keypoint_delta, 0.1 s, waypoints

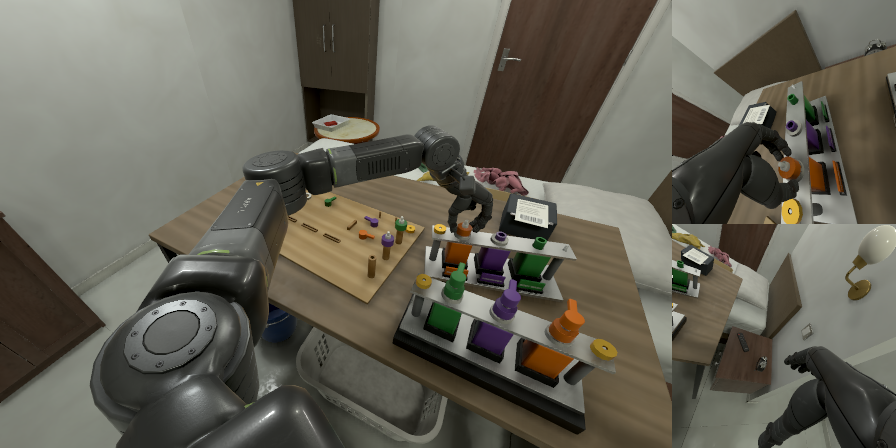R 483 207 -149, 0 100 0, 81 0 59, 96, tips 15 -12 123, 21 106 124, 4 106 125, -13 107 122, -28 104 102. L 286 417 507, 0 100 0, -99 0 -15, 35, tips 15 -22 124, 24 -71 126, 6 -72 125, -10 -40 66, -21 -39 59. Base. Head 54 37. Camera 1398, -2 62 78, 100 3 0

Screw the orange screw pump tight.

R500500500500500501500500501t500500500 L500500500504500502494501500t500497500i500505500m500503500r500500500l500500500 B500500500 E497500
